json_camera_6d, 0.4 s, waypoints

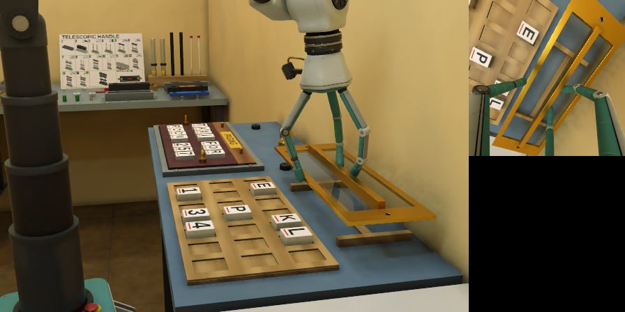R 168 25 895, 12 94 30, 97 -17 15, 72, tips 0 -55 199, 26 25 198, -27 24 198. Base. Camera 360, 0 -96 -29
{"arm": {"position": [0.168, 0.025, 0.895], "rotation": [-0.191, -0.279, 0.941, 0.974, -0.173, 0.146], "gripper": 0.072, "thumb": [0.000, -0.055, 0.199], "index": [0.026, 0.025, 0.198], "middle": [-0.027, 0.024, 0.198]}, "base": [0.000, 0.000, 0.000]}

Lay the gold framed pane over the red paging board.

{"arm": {"position": [0.070, -0.034, 1.024], "rotation": [-0.191, -0.286, 0.939, 0.974, -0.174, 0.145], "gripper": 0.057, "thumb": [0.000, -0.032, 0.196], "index": [0.017, 0.009, 0.194], "middle": [-0.017, 0.010, 0.195]}, "base": [0.000, 0.000, 0.000]}
